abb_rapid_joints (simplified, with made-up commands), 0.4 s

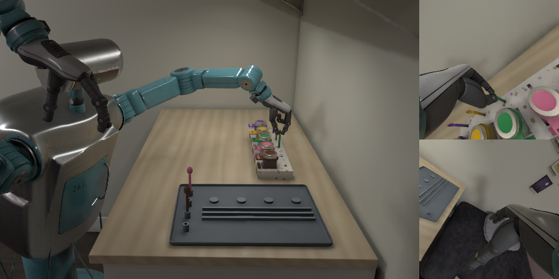R joints 170 60 -80 101 106 -114 45, 445 -314 360, 0 0 -100, 100 0 0, 96, tips 15 -12 123, 21 106 124, 4 106 125. L joints 141 67 -109 85 73 -68 44, 672 486 95, 3 2 -100, -92 -39 -3, 0, tips 16 -39 124, 17 -57 125, 7 -45 63. Torso joints 58. Base. Camera 880 -840 566, -32 88 -36, 94 34 0
T_ROB_R: MoveAbsJ [169.9,59.9,-79.8,100.9,105.7,-114.2,45.2], v10, fine, tool0;
T_ROB_R: g_MoveTo 96.0;
T_ROB_R: Set_thumb [15.0,-12.0,123.1];
T_ROB_R: Set_index [21.2,105.6,124.3];
T_ROB_R: Set_middle [4.1,106.3,125.3];
T_ROB_L: MoveAbsJ [140.8,67.4,-108.9,85.4,73.5,-67.7,43.5], v10, fine, tool0;
T_ROB_L: g_MoveTo 0.0;
T_ROB_L: Set_thumb [15.7,-38.6,124.2];
T_ROB_L: Set_index [16.8,-57.0,125.1];
T_ROB_L: Set_middle [6.7,-45.4,62.7];
Set_torso [58.2];
Set_base [0.0,0.0,0.0];

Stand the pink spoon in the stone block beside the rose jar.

T_ROB_L: g_MoveTo 5.2;
T_ROB_L: Set_thumb [15.7,-32.3,124.2];
T_ROB_L: Set_index [16.3,-61.0,125.2];
T_ROB_L: Set_middle [6.7,-44.2,68.5];
Set_base [0.0,-0.1,0.0];
